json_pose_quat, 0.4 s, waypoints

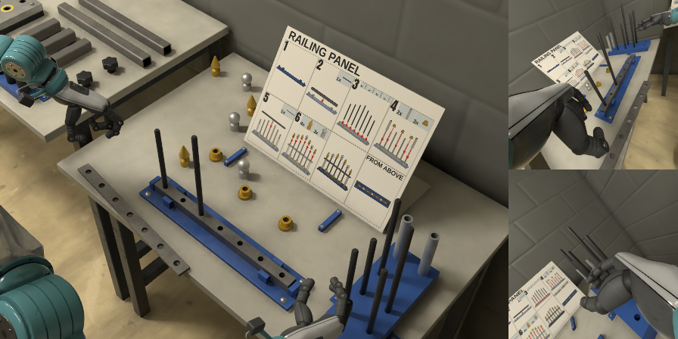R 506 -416 146, 80 59 -9, 59 -80 -1, 26, tips 15 26 124, 24 67 126, 6 67 125. L 456 148 171, -15 -21 -97, -82 58 0, 23, tips 17 -20 107, 16 -74 108, 6 -43 74. Base. Camera -44 -760 1117, 51 47 -73, 67 -74 0
{"right": {"position": [0.506, -0.416, 0.146], "rotation": [0.215, -0.701, -0.226, -0.641], "gripper": 0.026, "thumb": [0.015, 0.026, 0.124], "index": [0.024, 0.067, 0.126], "middle": [0.006, 0.067, 0.125]}, "left": {"position": [0.456, 0.148, 0.171], "rotation": [0.115, 0.455, -0.881, 0.060], "gripper": 0.023, "thumb": [0.017, -0.020, 0.107], "index": [0.016, -0.074, 0.108], "middle": [0.006, -0.043, 0.074]}, "base": [0.000, 0.000, 0.000]}

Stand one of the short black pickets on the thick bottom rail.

{"right": {"position": [0.513, -0.513, 0.138], "rotation": [0.106, -0.728, -0.112, -0.668], "thumb": [0.015, 0.027, 0.124], "index": [0.024, 0.067, 0.125]}, "left": {"index": [0.016, -0.074, 0.109]}}
